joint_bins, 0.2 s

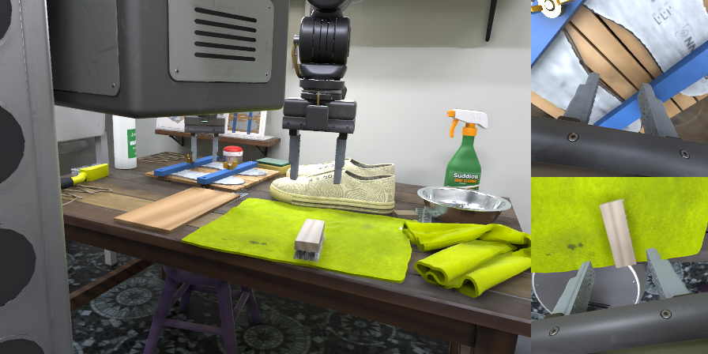R joints 106 5 -114 127 -62 -1 3, 367 -68 134, 0 0 -100, 43 -90 0, 60. L joints 83 40 -99 55 -76 3 152, 601 457 51, 0 1 -100, -72 70 1, 46. Torso joints 424. Base. Camera -209 -432 291, 75 61 -24, 64 -77 4

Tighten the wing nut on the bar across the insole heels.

128 128 128 128 128 128 128 139 126 137 132 143 126 122 141 106 128 128 128 128
